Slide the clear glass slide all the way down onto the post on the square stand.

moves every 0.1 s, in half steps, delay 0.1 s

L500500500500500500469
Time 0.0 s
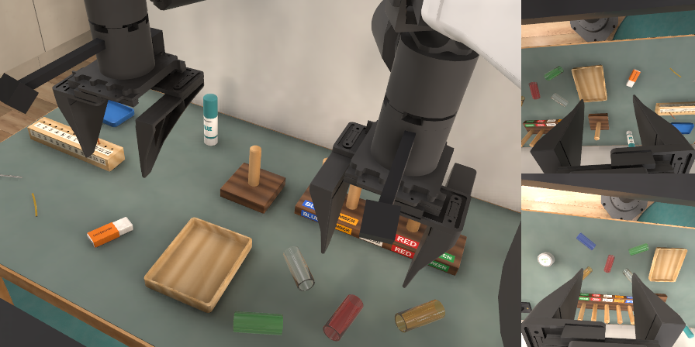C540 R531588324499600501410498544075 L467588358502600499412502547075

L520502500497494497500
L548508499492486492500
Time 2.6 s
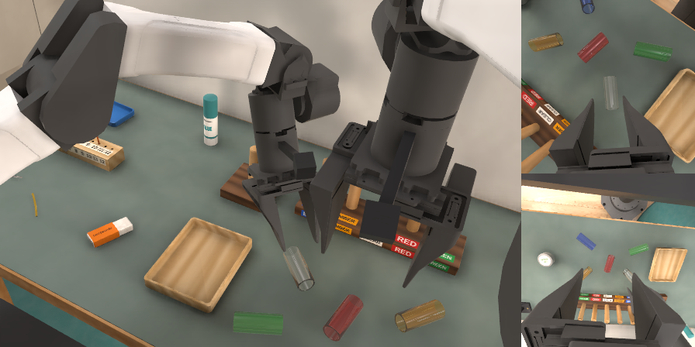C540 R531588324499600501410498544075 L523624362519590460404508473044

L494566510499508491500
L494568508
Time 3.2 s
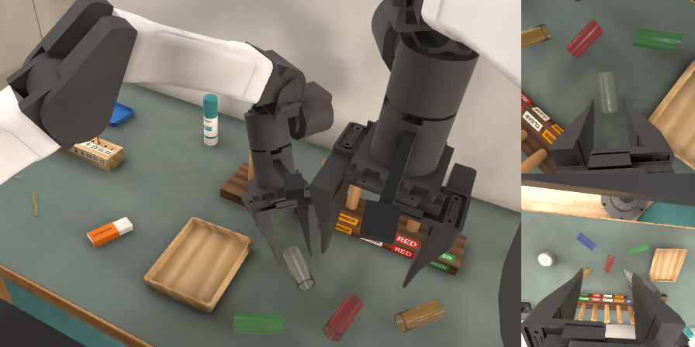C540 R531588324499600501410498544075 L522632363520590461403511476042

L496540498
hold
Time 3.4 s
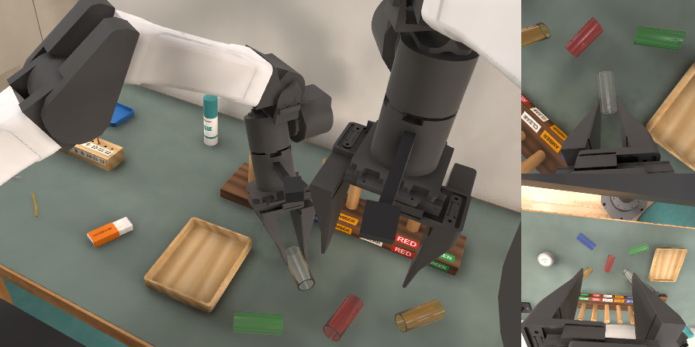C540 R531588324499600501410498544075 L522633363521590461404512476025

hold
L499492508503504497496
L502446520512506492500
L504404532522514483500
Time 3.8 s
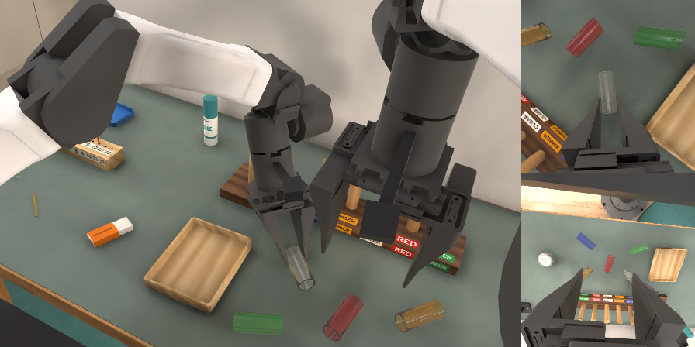C540 R531588324499600501410498544075 L522633363521589460404512476024

L504368543532520475500
L505356554541526465500
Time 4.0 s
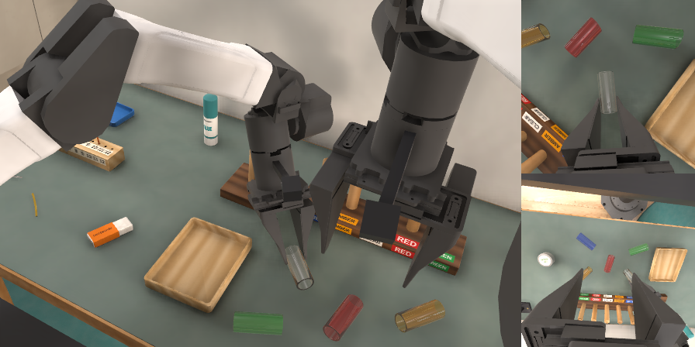C540 R531588324499600501410498544075 L522631364520590462403513479024

L507360561546530458500
L506382563548530457500
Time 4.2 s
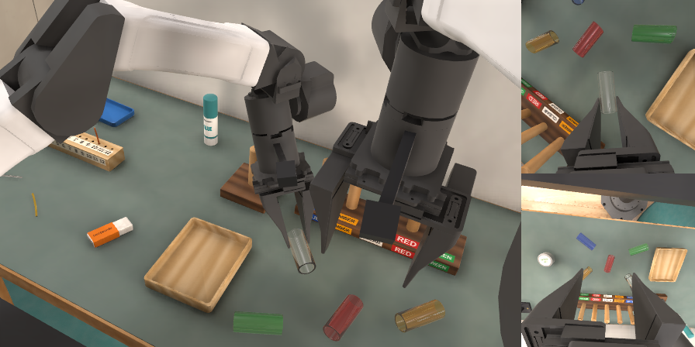C540 R531588324499600501410498544075 L523623367525591467403521485024

L504410562549532460500
L504434562550532463500
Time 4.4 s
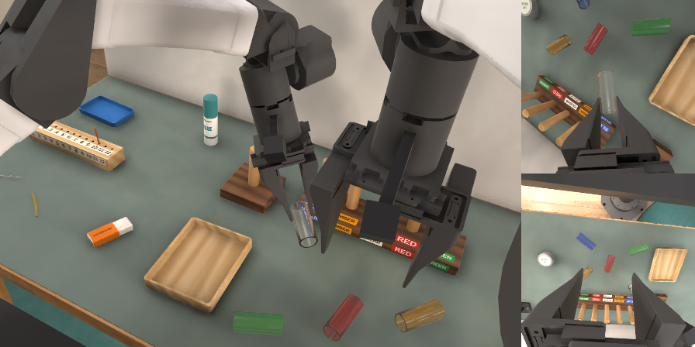C540 R531588324499600501410498544075 L523614370532591474405531494024

L503448560551532465500
L502450562553530466500
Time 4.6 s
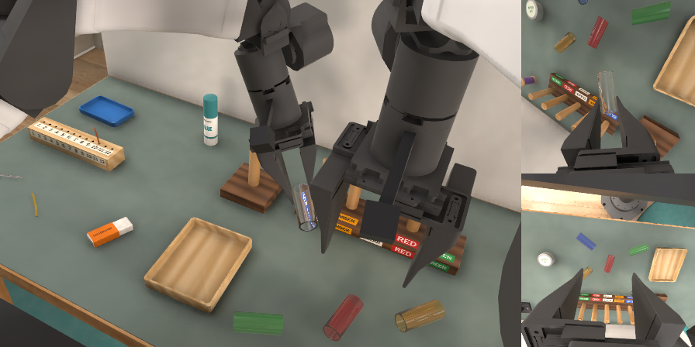C540 R531588324499600501410498544075 L523611373537591480408538503024

L503446566556530465500
L504442569559528464500
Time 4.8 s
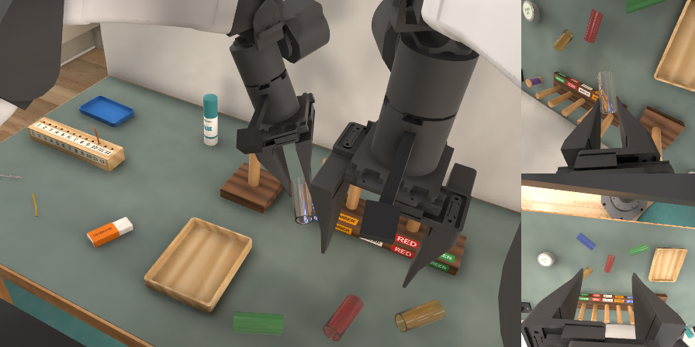C540 R531588324499600501410498544075 L522610375540590485410542513024

L505440571562528465500
L505442571562528465500
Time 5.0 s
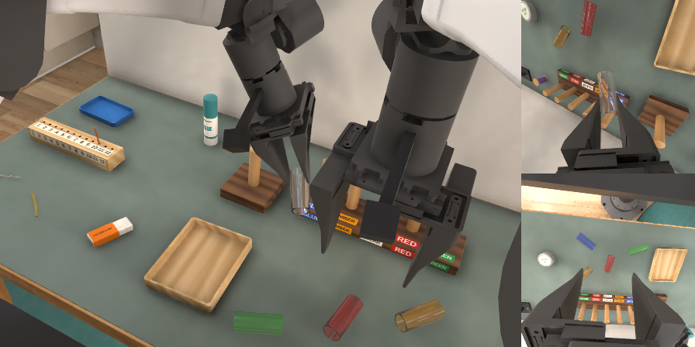C540 R531588324499600501410498544075 L521608378545589492414546523024

L503442571563528468500
L500444572565526469500
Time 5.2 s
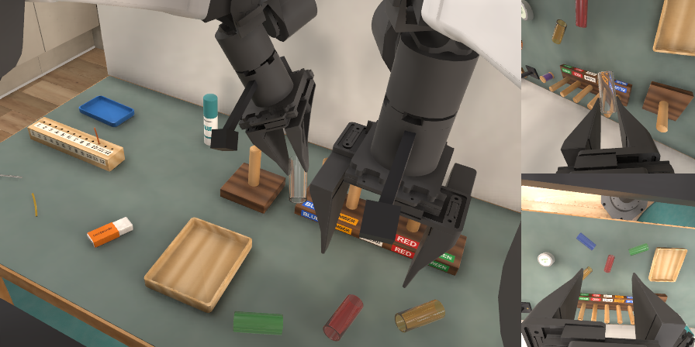C540 R531588324499600501410498544075 L521606381550587499419548534024

L496444572564524471500
L494442571566522471500
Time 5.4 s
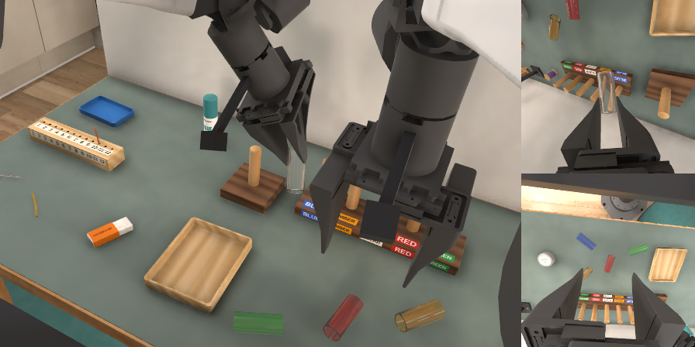C540 R531588324499600501410498544075 L520604384555584505424547544024

L496438572568522472500
L494436571570520473500
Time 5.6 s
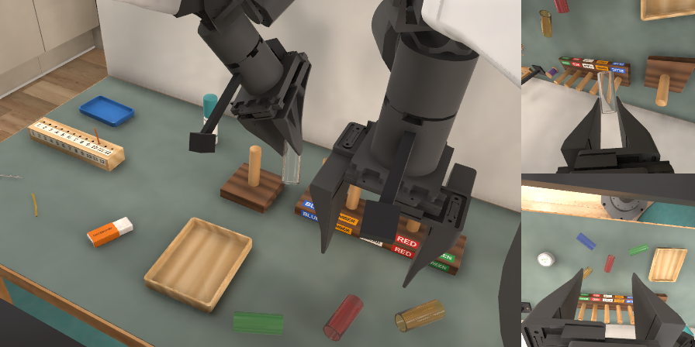C540 R531588324499600501410498544075 L519603387559580512428545553024

L492436570569518475500
L488436569571518476500
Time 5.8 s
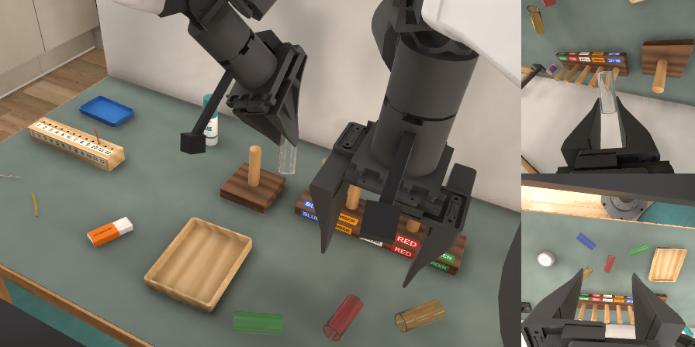C540 R531588324499600501410498544075 L518601390563576518433541562024

L486436570570516477500
L482436568572514478500
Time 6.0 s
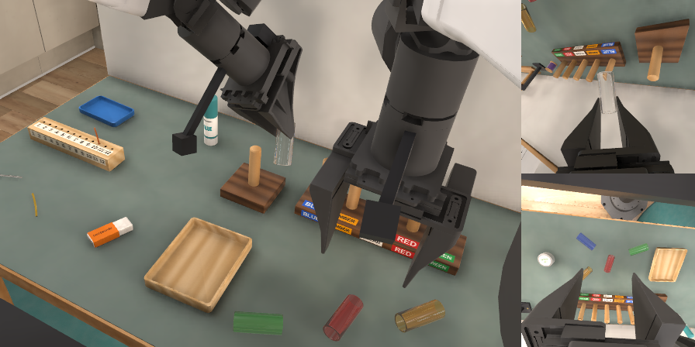C540 R531588324499600501410498544075 L516600393566571525437535569024

L481434566571512480500
L476434562571510480500
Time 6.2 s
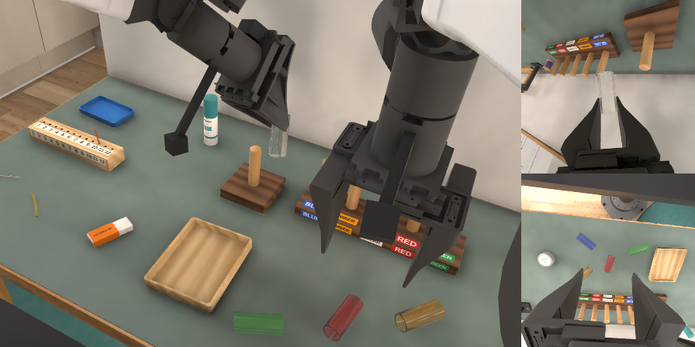C540 R531588324499600501410498544075 L514598396569565531441527576024

L476436557570508482500
L476440553565506484500
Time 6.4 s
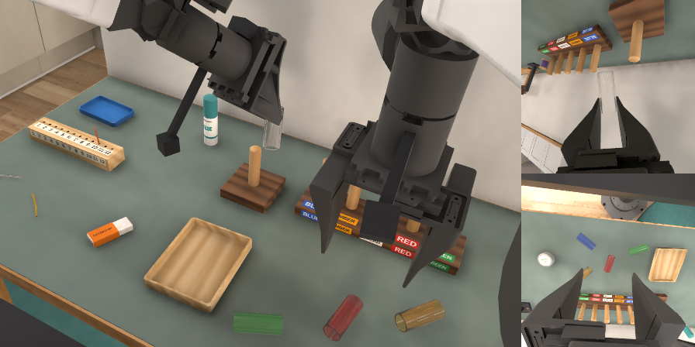C540 R531588324499600501410498544075 L512597399572560537443519580024

L475444548558504485500
L478448543551502487500
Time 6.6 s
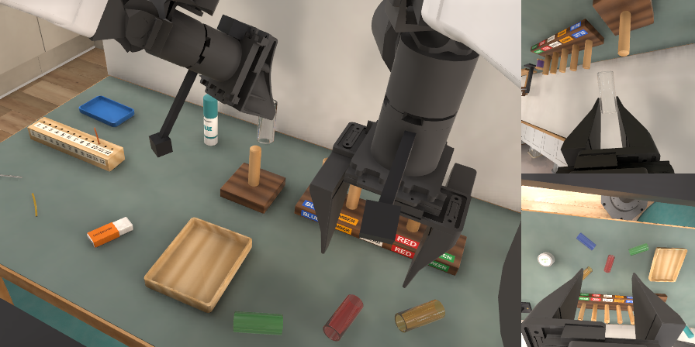C540 R531588324499600501410498544075 L510596401573554542445510583024

L478452536545500486500
L481458529535498489500
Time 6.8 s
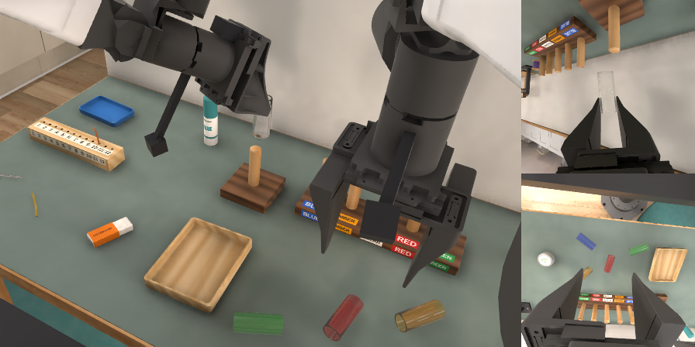C540 R531588324499600501410498544075 L509596402575549545447503585024

L485464524528498490500
hold
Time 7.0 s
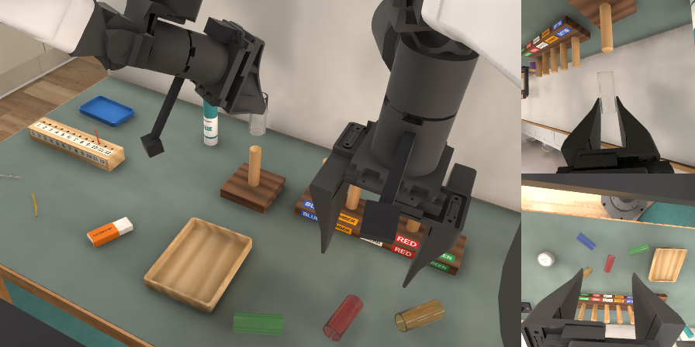C540 R531588324499600501410498544075 L507596403575546547447499585024

hold
hold
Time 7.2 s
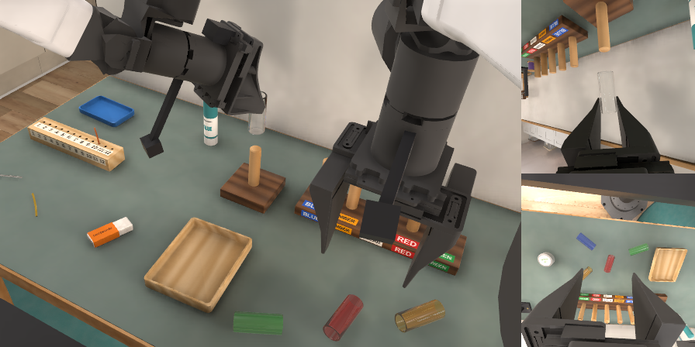C540 R531588324499600501410498544075 L507596404576544548447497585024

hold
L500500506508500497500
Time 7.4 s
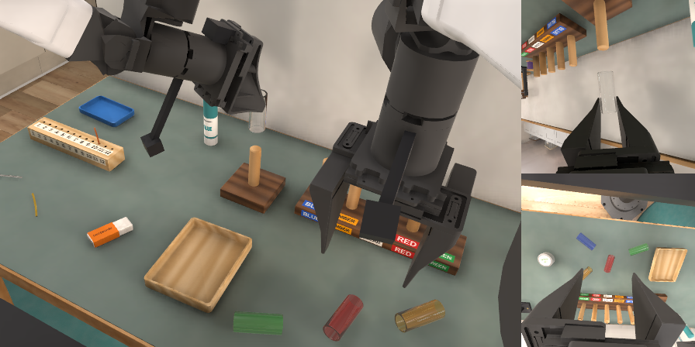C540 R531588324499600501410498544075 L507595404576543549447497585024

L503528499504506500500
L503542497
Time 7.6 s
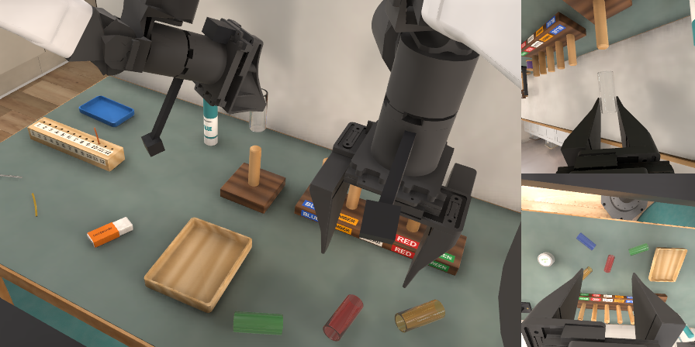C540 R531588324499600501410498544075 L508595404576543549447496585024

L503552497502506501500
L503554497501506503500
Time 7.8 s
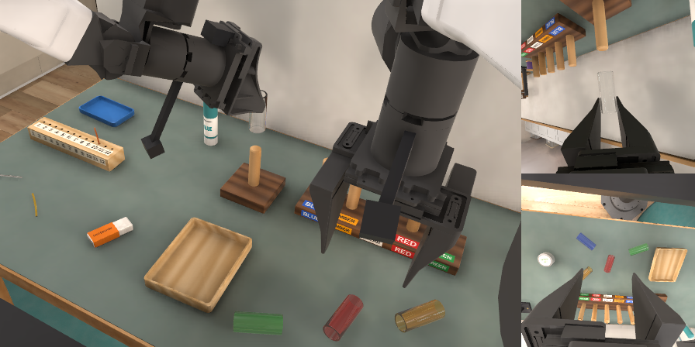C540 R531588324499600501410498544075 L507596404576542549448496585024

L503550497
L503538497
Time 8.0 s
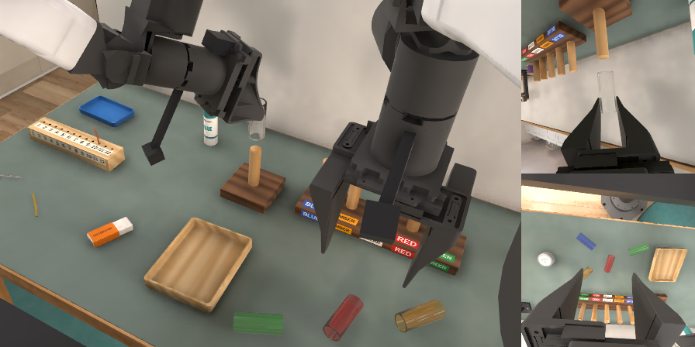C540 R531588324499600501410498544075 L508599404576543548448496585024

L503530497
hold
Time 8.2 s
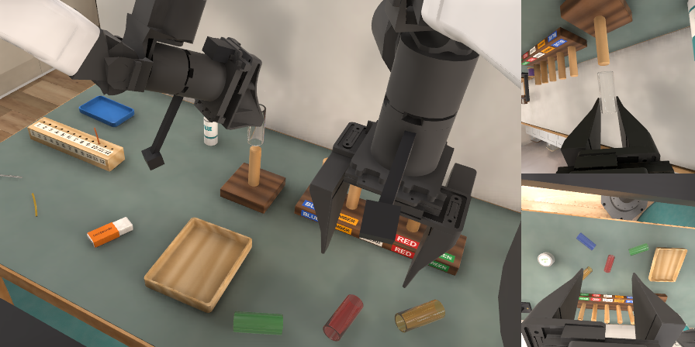C540 R531588324499600501410498544075 L507602403576544548449496586024

hold
hold
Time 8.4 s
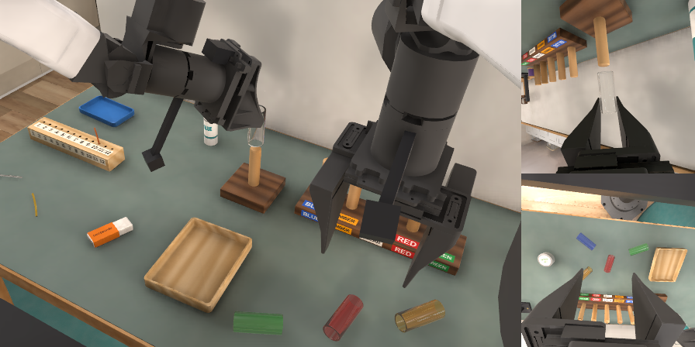C540 R531588324499600501410498544075 L507602403576543548449496586024

hold
L504516500
L508514501501504498500
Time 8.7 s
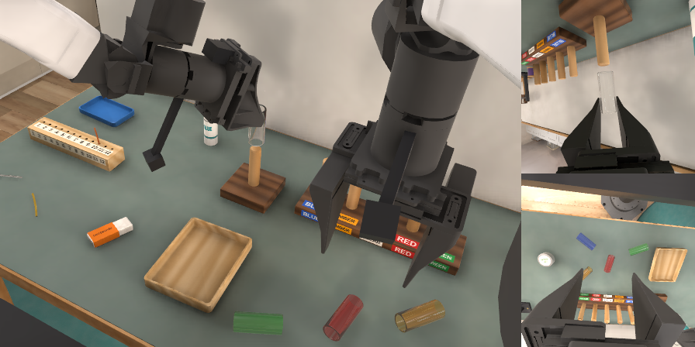C540 R531588324499600501410498544075 L508602404576543548449495586024

L508518501
L507522499
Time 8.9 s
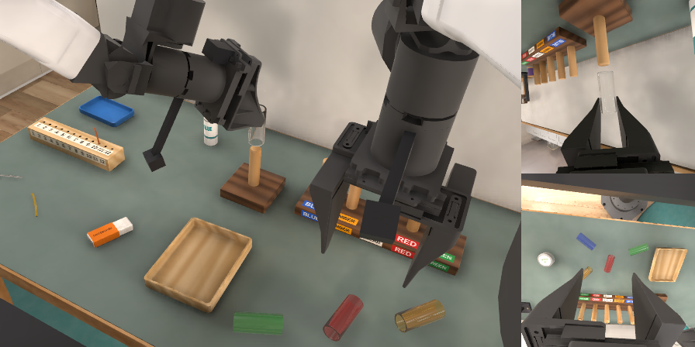C540 R531588324499600501410498544075 L508602404577543548449495586024

L505532498497504501500
L502540494497504503500
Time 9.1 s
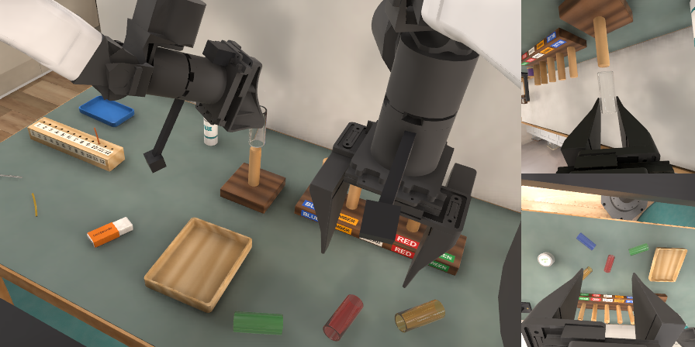C540 R531588324499600501410498544075 L508602404577543548449496586024

L499550493
L499554493
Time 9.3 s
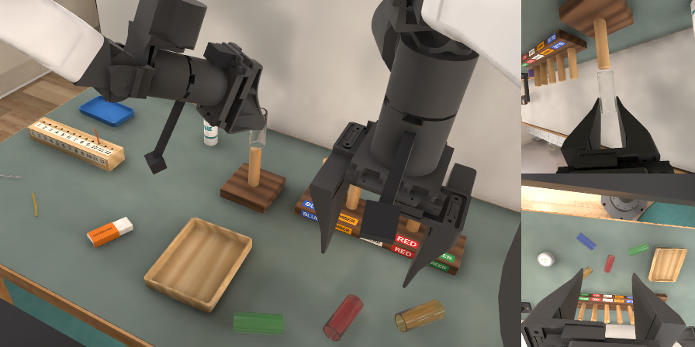C540 R531588324499600501410498544075 L508604404576543548449496586024

L497554492499504502500
L498556495
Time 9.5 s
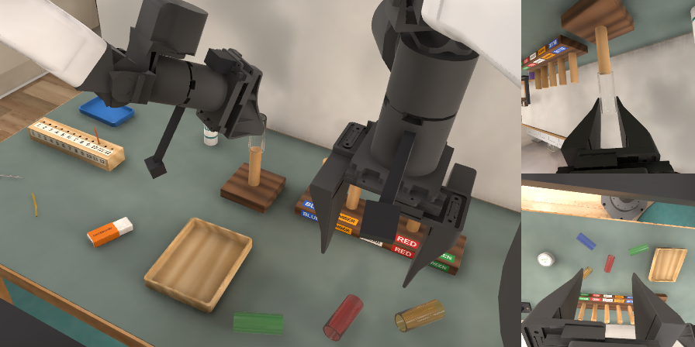C540 R531588324499600501410498544075 L508606404576544547449496586024

L500558496503504499500
L501560498
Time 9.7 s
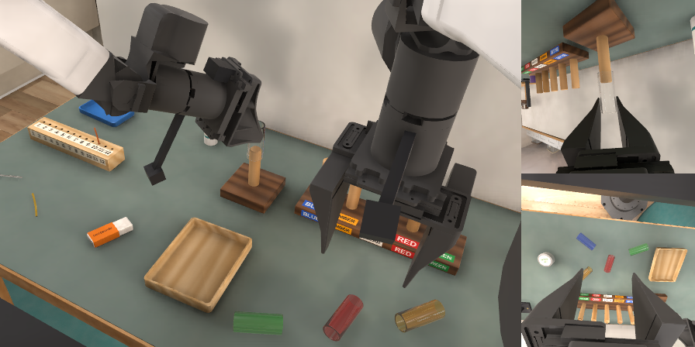C540 R531588324499600501410498544075 L507609403576545547449496586024

L501566498
L501566498
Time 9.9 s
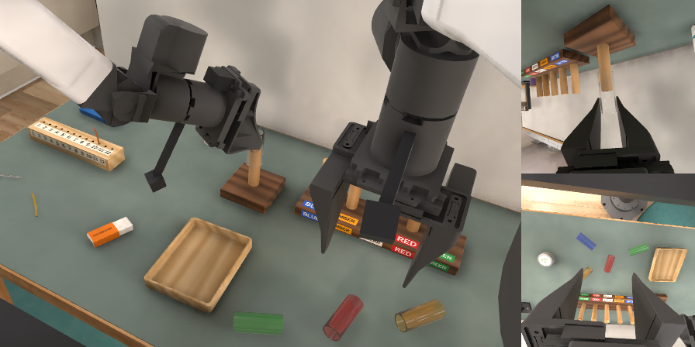C540 R531588324499600501410498544075 L507612403576545547449496586024

L501560498
L501554498
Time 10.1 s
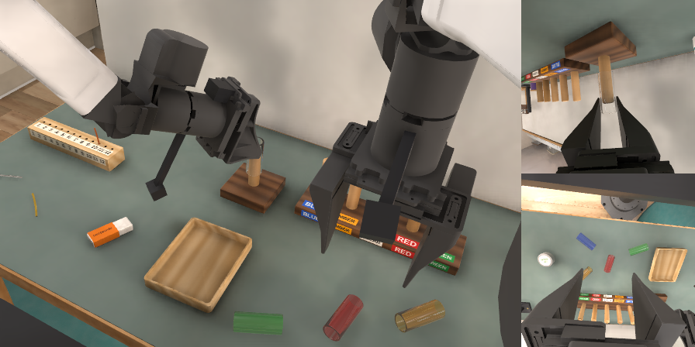C540 R531588324499600501410498544075 L507617403576545547449496586024

L501546498
L501538498503504499500
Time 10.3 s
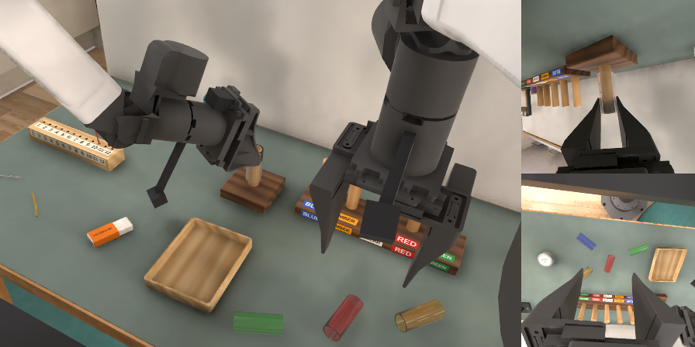C540 R531588324499600501410498544075 L507620403576545547449496586024

L500532496
L500528496
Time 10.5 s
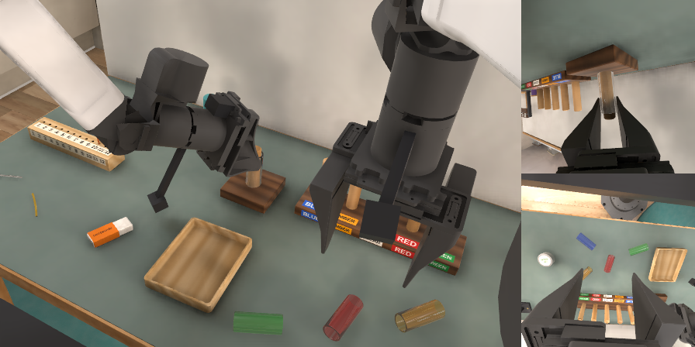C540 R531588324499600501410498544075 L508622403576544547449496586024

hold
hold
